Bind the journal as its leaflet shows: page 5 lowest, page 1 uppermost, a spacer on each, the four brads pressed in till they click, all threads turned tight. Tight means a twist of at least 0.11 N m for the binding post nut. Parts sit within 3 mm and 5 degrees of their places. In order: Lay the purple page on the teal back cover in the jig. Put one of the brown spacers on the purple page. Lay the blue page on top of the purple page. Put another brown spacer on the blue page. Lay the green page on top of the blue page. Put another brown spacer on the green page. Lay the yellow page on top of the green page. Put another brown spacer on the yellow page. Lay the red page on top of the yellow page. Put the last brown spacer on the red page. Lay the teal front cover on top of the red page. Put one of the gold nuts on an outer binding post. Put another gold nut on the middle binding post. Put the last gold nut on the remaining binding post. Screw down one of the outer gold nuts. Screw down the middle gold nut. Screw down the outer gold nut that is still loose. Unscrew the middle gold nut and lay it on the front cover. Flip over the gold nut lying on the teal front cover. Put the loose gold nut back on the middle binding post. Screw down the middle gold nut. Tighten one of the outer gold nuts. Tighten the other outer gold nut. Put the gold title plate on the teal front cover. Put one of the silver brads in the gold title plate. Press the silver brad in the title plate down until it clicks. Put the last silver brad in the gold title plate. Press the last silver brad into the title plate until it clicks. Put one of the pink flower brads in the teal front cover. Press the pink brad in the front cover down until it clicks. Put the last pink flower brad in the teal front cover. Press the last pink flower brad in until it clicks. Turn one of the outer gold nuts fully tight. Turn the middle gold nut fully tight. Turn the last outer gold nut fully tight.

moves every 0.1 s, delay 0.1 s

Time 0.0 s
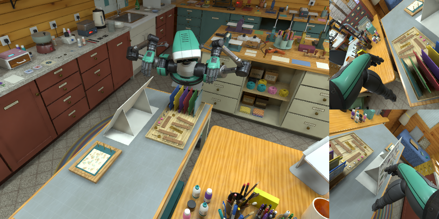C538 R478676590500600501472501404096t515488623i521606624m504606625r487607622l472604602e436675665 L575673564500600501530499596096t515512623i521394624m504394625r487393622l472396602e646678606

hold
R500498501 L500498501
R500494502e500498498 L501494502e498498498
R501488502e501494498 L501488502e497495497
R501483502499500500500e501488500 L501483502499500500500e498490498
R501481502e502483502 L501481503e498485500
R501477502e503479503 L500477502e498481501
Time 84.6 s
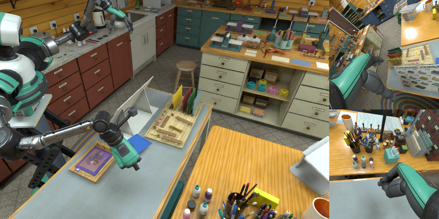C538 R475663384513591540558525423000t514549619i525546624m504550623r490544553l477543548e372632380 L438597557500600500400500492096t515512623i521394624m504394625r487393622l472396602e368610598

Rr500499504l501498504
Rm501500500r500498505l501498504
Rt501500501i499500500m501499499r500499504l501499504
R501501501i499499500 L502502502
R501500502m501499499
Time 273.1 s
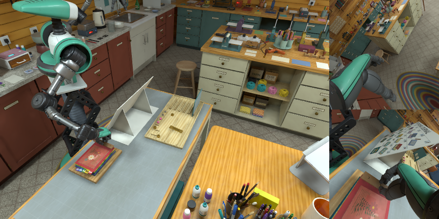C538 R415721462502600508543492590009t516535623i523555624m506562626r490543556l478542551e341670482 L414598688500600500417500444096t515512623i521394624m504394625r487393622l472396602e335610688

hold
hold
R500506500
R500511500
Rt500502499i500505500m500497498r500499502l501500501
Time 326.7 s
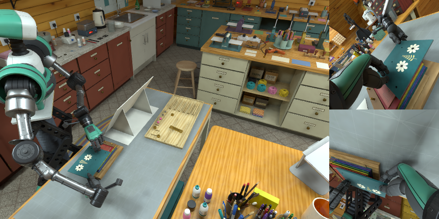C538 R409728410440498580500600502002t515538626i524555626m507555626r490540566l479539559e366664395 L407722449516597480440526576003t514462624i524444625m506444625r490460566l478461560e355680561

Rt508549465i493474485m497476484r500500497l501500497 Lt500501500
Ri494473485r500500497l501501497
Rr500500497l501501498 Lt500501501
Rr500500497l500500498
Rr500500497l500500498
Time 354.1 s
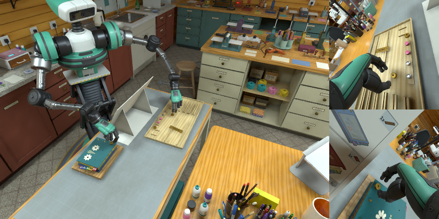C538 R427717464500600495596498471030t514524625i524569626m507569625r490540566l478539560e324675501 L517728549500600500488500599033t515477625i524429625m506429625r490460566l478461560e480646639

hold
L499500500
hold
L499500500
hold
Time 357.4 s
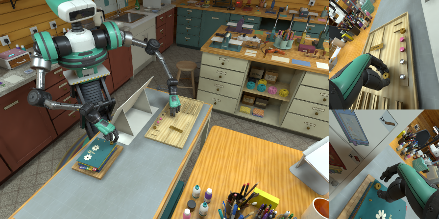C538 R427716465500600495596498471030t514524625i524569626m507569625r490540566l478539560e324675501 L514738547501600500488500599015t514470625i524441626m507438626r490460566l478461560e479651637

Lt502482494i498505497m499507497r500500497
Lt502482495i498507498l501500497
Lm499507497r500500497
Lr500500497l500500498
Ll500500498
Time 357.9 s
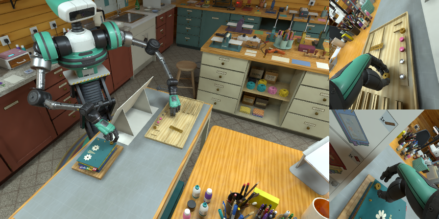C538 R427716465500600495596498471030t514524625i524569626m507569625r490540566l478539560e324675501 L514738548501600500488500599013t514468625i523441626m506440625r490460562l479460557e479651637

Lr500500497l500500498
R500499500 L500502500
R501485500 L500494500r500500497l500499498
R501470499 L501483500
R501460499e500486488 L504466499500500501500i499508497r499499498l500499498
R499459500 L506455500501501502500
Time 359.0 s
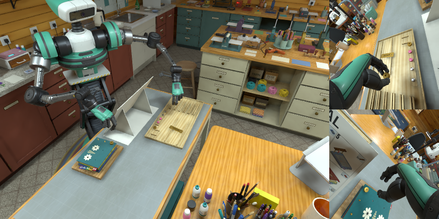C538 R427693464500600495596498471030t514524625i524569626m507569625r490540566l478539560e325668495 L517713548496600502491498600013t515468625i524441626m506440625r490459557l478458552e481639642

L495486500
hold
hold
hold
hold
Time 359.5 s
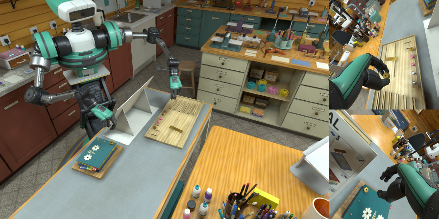C538 R427692464500600495596499471030t514524625i524569626m507569625r490540566l478539560e326668494 L514701547500600500488500599013t515468625i524441626m506440625r490457556l478458551e480633646

B500499500
B504493500
B510482501
B517469501
B523458501
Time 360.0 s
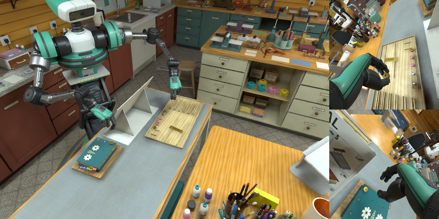C538 R426691463500600494596499471030t514524625i524569626m507569625r490540566l478539560e324668492 L513701546500600499488501599013t515468625i524441626m506440625r490457556l478458551e479633643

R496503494 B528449501
B531444502
B532442503
B531444502
B528450502
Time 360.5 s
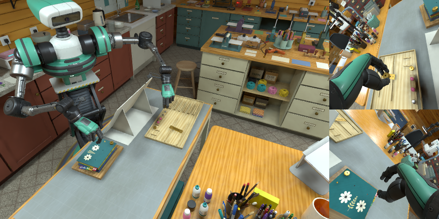C538 R413692436500600495596499472030t514524625i524569626m507569625r490540566l478539560e312668466 L500701520500600500488500599013t515468625i524441626m506440625r490457556l478458551e465633618

B523458501
B517469501
B510482501
hold
hold
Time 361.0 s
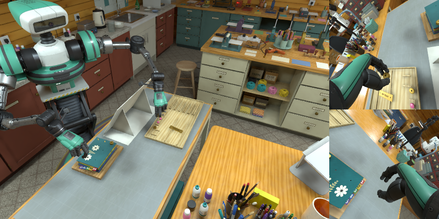C538 R403692416500600495596498472030t514524625i524569626m507569625r490540566l478539560e302668446 L490701500500600501487499599013t515468625i524441626m506440625r490457556l478458551e455633599

hold
hold
hold
hold
Lt501484495i498508497
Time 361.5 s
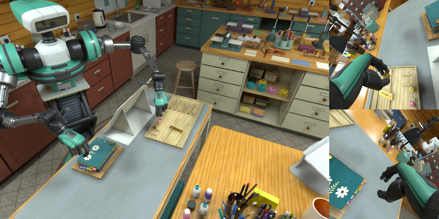C538 R404692418500600495596499472030t514524625i524569626m507569625r490540566l478539560e303668447 L491701502500600500487500599013t515468625i524441626m506440625r490457556l478458551e455633600

hold
hold
L488490486503499502500
L474480471507498504500
L466475460509497504500
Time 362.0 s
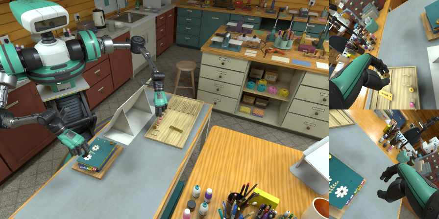C538 R404691418500600495596499472030t514524625i524569626m507569625r490540566l478539560e303668446 L489700501499600501487499599013t514468625i524441625m506440625r490457556l478458551e456634599

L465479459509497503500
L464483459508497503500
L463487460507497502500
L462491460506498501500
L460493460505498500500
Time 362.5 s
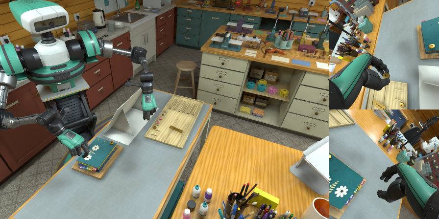C538 R404692418500600495596499472030t514524625i524569626m507569625r490540566l478539560e303668446 L472690481493599516483483597013t514468625i524441625m506440625r490457556l478458551e459645580

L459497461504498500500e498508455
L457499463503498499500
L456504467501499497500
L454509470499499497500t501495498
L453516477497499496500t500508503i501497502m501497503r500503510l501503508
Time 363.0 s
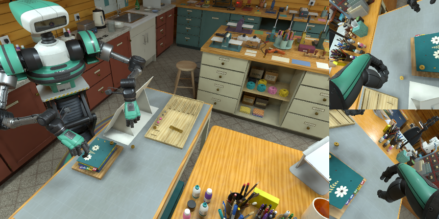C538 R404692417500600495596499472030t514524625i524569626m507569625r490540566l478539560e302668446 L452688462494597522480477595000t515456621i523447624m505446623r490457556l478458551e457651558

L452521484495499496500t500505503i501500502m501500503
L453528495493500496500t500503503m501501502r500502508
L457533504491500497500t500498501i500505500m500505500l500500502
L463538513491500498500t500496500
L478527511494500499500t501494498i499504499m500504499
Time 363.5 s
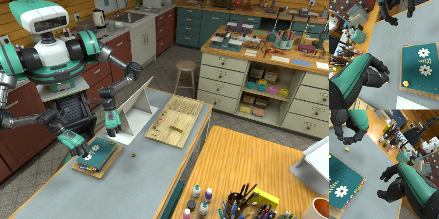C538 R404692417500600495596499472030t514524625i524569626m507569625r490540566l478539560e303668446 L429699455500599513477487597000t515460625i524447626m507447626r490460565l479461559e453659553

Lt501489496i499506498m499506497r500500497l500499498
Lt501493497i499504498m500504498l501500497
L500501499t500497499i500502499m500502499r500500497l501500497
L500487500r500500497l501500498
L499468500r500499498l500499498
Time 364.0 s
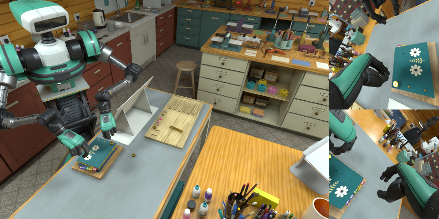C538 R404692417500600495596499472030t514524625i524569626m507569625r490540566l478539560e303668446 L423706458501600508477492597000t515458624i524450625m507450625r490460563l479461557e451663556

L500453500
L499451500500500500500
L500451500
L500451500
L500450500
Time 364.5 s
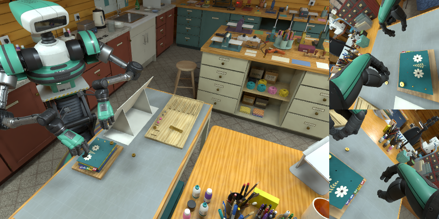C538 R404692418500600495596499472030t514524625i524569626m507569625r490540566l478539560e302668446 L423685458501600508477493597000t515458624i524450625m507449625r490459561l479460555e454657553

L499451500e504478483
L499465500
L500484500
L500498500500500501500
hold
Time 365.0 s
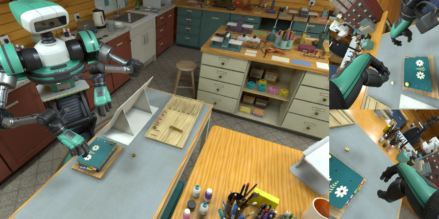C538 R404692418500600495596499472030t514524625i524569626m507569625r490540566l478539560e302668446 L423666458502600508477493597000t515458624i524450625m507449625r490459561l479460555e455649547

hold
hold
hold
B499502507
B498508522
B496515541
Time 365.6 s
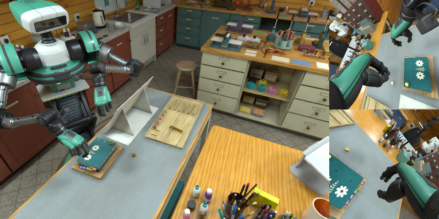C538 R405692418500600495596499473030t514524625i524569626m507569625r490540566l478539560e303668446 L423666458501600508477493597000t515458624i524450625m507449625r490459561l479460555e455650548

B494520556
B492523564
B492523564
B494520555
B496513539
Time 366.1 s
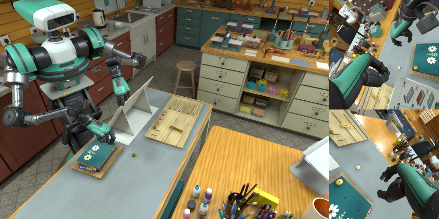C538 R433692440501600495600499491030t514524625i524569626m507569625r490540566l478539560e327668449 L444666483499600508460493591000t515458624i524450625m507449625r490459561l479460555e458650577

B498506519
hold
hold
hold
hold
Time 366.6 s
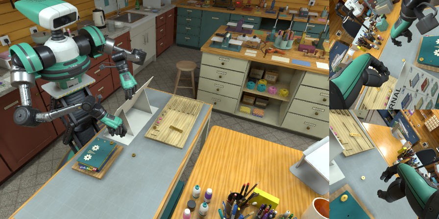C538 R441692449501600495600499498030t514524625i524569626m507570625r490540566l478539560e336668451 L449666493499600508453493588000t515458624i524450625m507449625r490459561l479460555e457650588

hold
R507521499505501502500t501499500i499502500m500501500
R514542495510501503500
R519554493511502503500
R522552493508502501500
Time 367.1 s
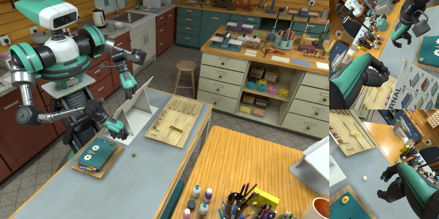C538 R444699449499600501600501497032t515523625i523570626m507570625r490540566l478539560e338669453 L449666494499600508453493588000t515458624i524450625m507449625r490459561l479460555e457650588

R523551499504504500500
R523550506500505499500
R521546519494506498500
R518538527490507498500
R512523523492505498500
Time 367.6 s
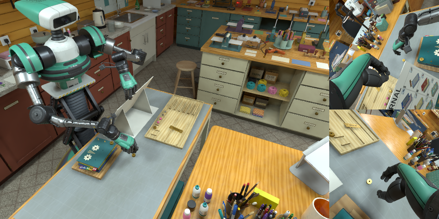C538 R454721449498600509600503491033t515523625i523571626m507570625r490540566l478539560e348673462 L449666493499600508453493588000t515458624i524450625m507449625r490459561l479460555e457650588

R505510511
hold
hold
hold
hold
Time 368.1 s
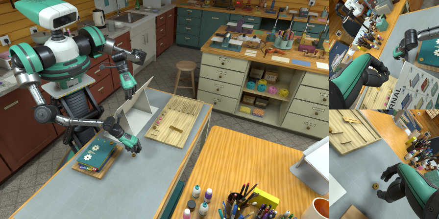C538 R457729456500600500599500486033t515523625i523571626m507570625r490540566l478539560e349676466 L449666493499600508453493588000t515458624i524450625m507449625r490459561l479460555e457650588

R502511502499500500500
R503521503
R502524503
R501519501
R500515500
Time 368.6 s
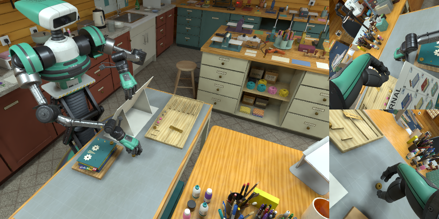C538 R458735457500600500599500486033t515523625i523571626m507570625r490540566l478539560e351677468 L449666493499600508453493588000t515458624i524450625m507449625r490459561l479460555e457650588

R500513500
R500508501
hold
Ri501501500
R500505500
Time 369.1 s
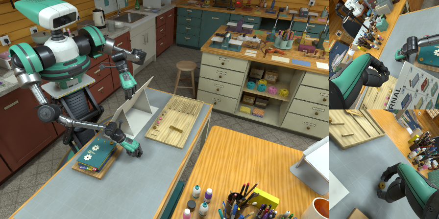C538 R458739457500600499599499486032t515523625i523570625m507570625r490540566l478539560e352677469 L449666493499600508453493588000t515458624i524450625m507449625r490459561l479460555e457650588

hold
hold
R499504501
R499503501t500504500i500499501m500497500
Rt500506500i500496500m500495500
R499503501i500495500m500495500
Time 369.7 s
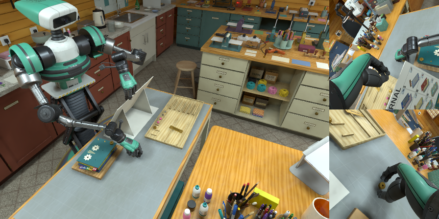C538 R458739457500600499599500486030t515525625i524570626m507569625r490540566l478539560e352677469 L449666493499600508453493588000t515458624i524450625m507449625r490459561l479460555e457650588

Rt500505500i500494500m500495500
Rt500505500i500495500m500495500
Rt500505500i500494500m500494500
Rt500502500i500493500m500497500
Rt500500499i500494499m500500499
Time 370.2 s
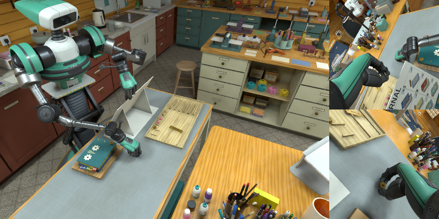C538 R458739457500600499599500486017t515531625i524562626m507562626r490540566l478539560e351677469 L449666493499600508453493588000t515458624i524450625m507449625r490459561l479460555e457650588

Ri500493499
Rt500502499i500497499m499498499
Rt501508498i499497499m499495499r500500499l500500499
Rt501514497i499496498m499493498r500500497l501500497
Rt502517496i498494498m500493498
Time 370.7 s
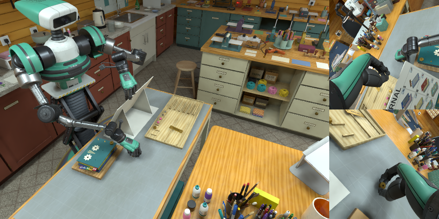C538 R458739457500600500599500486014t515531624i524558625m506561625r490540565l478539559e351677469 L449666493499600508453493588000t515458624i524450625m507449625r490459561l479460555e457650588

Rt501515496i498493498m500493497r500500497l501501497
Rm500492497r500500497l501501497
hold
Rr500500497l500500498
hold
R500498499i499494498r500501497l500500498
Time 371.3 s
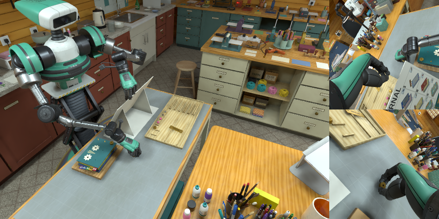C538 R458739457500600500599500486012t515532624i524558625m506561626r490540560l479540554e351677469 L449666493499600508453493588000t515458624i524450625m507449625r490459561l479460555e457650588

R500489499
R499477497
R495468494502501500500r500501499l500501499
R487470484504503500500
R477479471507506500500
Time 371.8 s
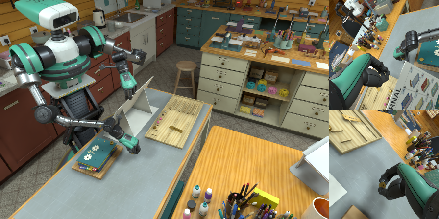C538 R457729456500600501599500485012t515532624i524558625m506561626r490541557l479540552e349677467 L449666493499600508453493588000t515458624i524450625m507449625r490459561l479460555e457650588

R468486463508509501500m500492496r499501499l500501499
R464484463507510500500e469496479
R463479468504509500500
R462474471501509499500
R461472476499508499500
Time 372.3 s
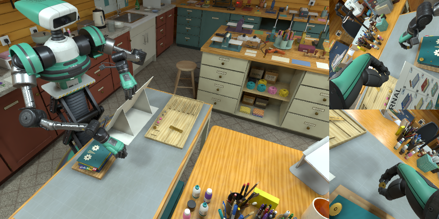C538 R443721440501599510596502472012t515532624i524558625m506561625r490542556l478541551e336675457 L449666493499600508453493588000t515458624i524450625m507449625r490459561l479460555e457650588

R460471480497508498500
R460470482495507498500
R459470484494506498500
R459469485493504498500
R458470486493503498500
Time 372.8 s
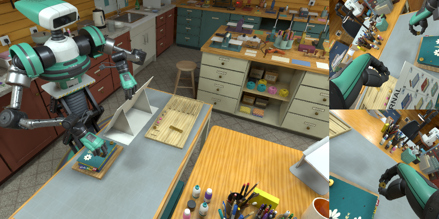C538 R421704429506600503591495459012t515532624i524558625m506561625r490542556l478541551e315673451 L449666493499600508453493588000t515458624i524450625m507449625r490459561l479460555e457650588

R467477489494502499500
R483489494
R496498498
hold
hold
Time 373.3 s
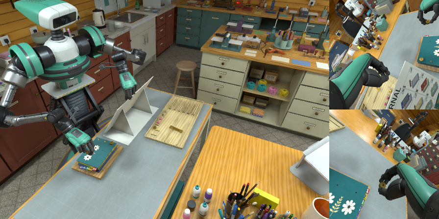C538 R410696424508600496590491457012t515532624i524558625m506561625r490542556l478541551e302668449 L449666493499600508453493588000t515458624i524450625m507449625r490459561l479460555e457650588

B500499499
B501496489
Rt500514496r500501499 B502490472
B504483453
B505478441
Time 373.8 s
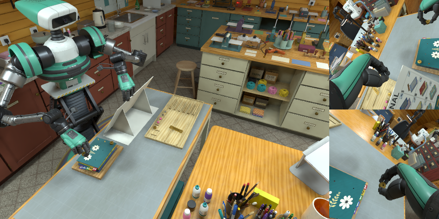C538 R404696420507600495588491453012t515532624i524558625m506561625r490542556l478542551e298667449 L445666487499600507458493590000t515458624i524450625m507449625r490459561l479460555e458650583

B505476435
B504477438
B503481449
B503488467
hold
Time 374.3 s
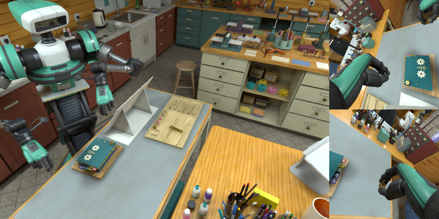C538 R369696401507600495577491436012t515532624i524558625m506561625r490543556l478542551e273667452 L423666458501600508476492597000t515458624i524450625m507449625r490459561l479460555e456650551

hold
hold
hold
hold
hold
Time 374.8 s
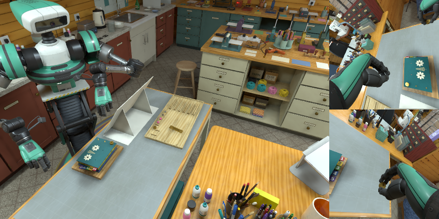C538 R369696401506600494576491436012t515532624i524558625m506561625r490543556l478542551e270667453 L423666458501600508477493597000t515458624i524450625m507449625r490459561l479460555e455650547

hold
hold
R501501501
hold
hold
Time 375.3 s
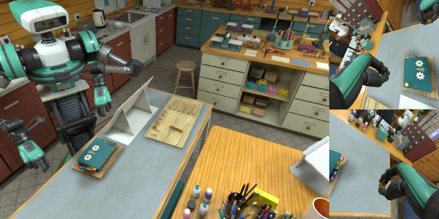C538 R368696401506600494576491436012t515532624i524558625m506561625r490543556l478542551e270667453 L423666458501600508477493597000t515458624i524450625m507449625r490459561l479460555e455650547

R508505511500497500500
R521510527500492501500
R531514539501489502500m500491496
R534515541501488502500
R534515542501488501500
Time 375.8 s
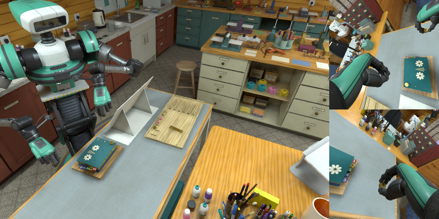C538 R376700412505600495583493444012t515532624i524558625m506561625r490543556l478542551e273670453 L423666458501600508477493597000t515458624i524450625m507449625r490459561l479460555e455650547

R533515542500487501500
R532515541501488501500
R532515541501488501500
R533516541501488501500
R533516541500488501500
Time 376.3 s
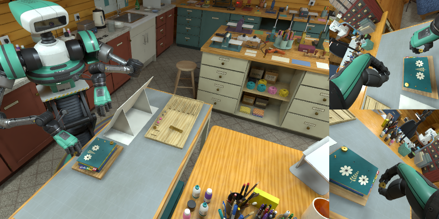C538 R392707433504600497593495463012t515532624i524558625m507561625r490543556l478542551e284677455 L423666458501600508477493597000t515458624i524450625m507449625r490459561l479460555e455650547

R532515541501488501500
R532515541501488501500
R532515541501488501500
R533515541500488501500
R533515541500488501500
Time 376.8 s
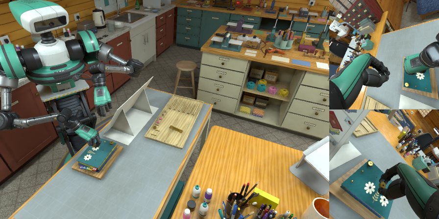C538 R407713452502600499598498481013t515532624i524558625m507561625r490543556l478542551e298682459 L423666458501600508477493597000t515458624i524450625m507449625r490459561l479460555e455650547

R532515541501488501500
R523511530501491501500
R511505514
hold
hold
